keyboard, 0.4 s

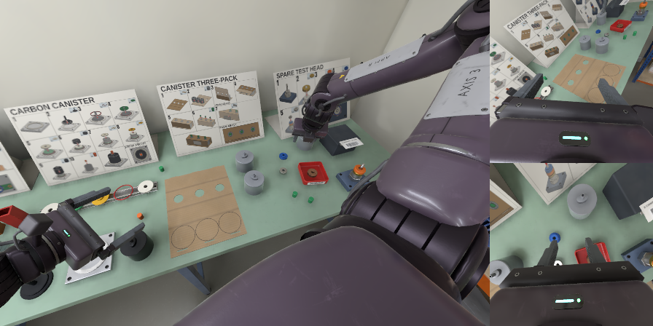R 230 523 565, 7 92 39, 98 1 -18, 54. L -286 414 209, 42 45 79, 74 34 -58, 110. Base. Camera 652, 0 76 65, 100 0 0

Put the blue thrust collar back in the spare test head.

R> a49 f58 w24 i1 q7
